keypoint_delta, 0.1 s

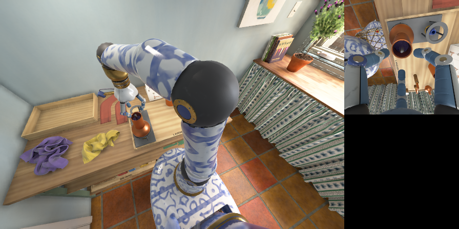R -187 423 353, 0 100 0, 28 0 96, 56, tips 0 -36 147, 31 17 146, -31 18 147. Base. Camera 714, 0 80 61, 100 0 0

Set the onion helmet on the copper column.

R500500500501501504498501495t500501500i501501500m500500500 B500496500
